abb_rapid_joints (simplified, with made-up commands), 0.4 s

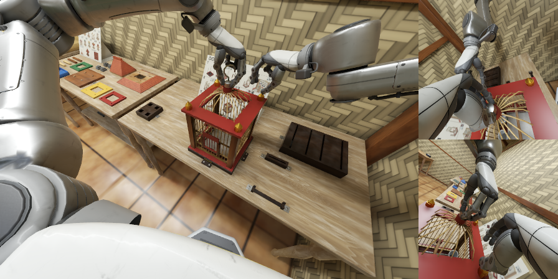R joints 115 61 -113 122 33 -18 86, 617 -1 333, 22 26 -94, 61 72 34, 33, tips 14 26 134, 26 75 135, 7 75 135, -11 44 71. L joints 96 67 -69 114 117 -59 -11, 575 104 350, 1 1 -100, -20 98 1, 15, tips 16 -35 134, 27 -67 136, 6 -66 135, -11 -45 63. Torso joints 670. Base. Camera 129 24 584, 61 20 -77, 31 -95 0
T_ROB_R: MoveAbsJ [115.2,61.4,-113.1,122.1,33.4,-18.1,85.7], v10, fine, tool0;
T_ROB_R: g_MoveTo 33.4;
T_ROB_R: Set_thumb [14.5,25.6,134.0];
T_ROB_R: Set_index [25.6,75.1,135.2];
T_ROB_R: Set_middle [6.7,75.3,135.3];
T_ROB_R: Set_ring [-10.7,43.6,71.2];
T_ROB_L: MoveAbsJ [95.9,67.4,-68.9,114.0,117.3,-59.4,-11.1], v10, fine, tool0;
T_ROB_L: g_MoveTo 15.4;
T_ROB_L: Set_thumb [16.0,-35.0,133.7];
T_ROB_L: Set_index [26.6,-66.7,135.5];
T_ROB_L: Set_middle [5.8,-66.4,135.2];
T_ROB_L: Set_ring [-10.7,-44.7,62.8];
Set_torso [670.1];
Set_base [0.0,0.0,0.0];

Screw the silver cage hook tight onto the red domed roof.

T_ROB_R: MoveAbsJ [115.3,61.5,-113.2,122.1,33.6,-18.0,85.7], v10, fine, tool0;
T_ROB_R: g_MoveTo 33.5;
T_ROB_R: Set_thumb [14.5,25.7,134.0];
T_ROB_R: Set_index [25.6,75.6,135.2];
T_ROB_R: Set_middle [7.2,76.0,135.3];
T_ROB_R: Set_ring [-10.7,44.0,70.9];
T_ROB_L: MoveAbsJ [92.1,54.6,-59.4,93.0,135.2,-87.8,-57.3], v300, fine, tool0;
T_ROB_L: g_MoveTo 0.4;
T_ROB_L: Set_thumb [17.0,-54.0,127.7];
T_ROB_L: Set_index [23.6,-54.7,131.5];
T_ROB_L: Set_middle [5.8,-56.7,131.3];
T_ROB_L: Set_ring [-10.7,-46.3,60.1];
Set_base [0.0,0.1,0.0];
